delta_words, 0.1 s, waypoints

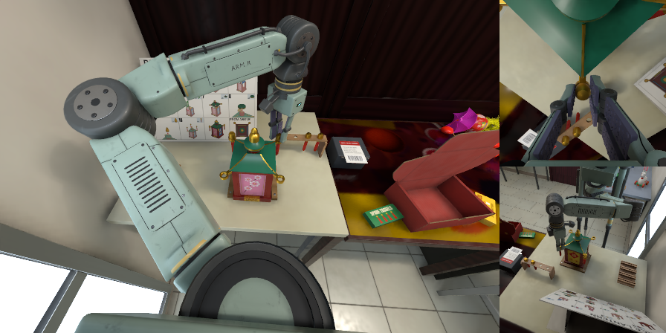R 91 368 424, 0 100 0, -66 0 75, 20. Base. Camera 547, 0 78 63, 100 0 0

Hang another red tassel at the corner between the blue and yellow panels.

R down 3 tipaway 0 close 10 B501500500
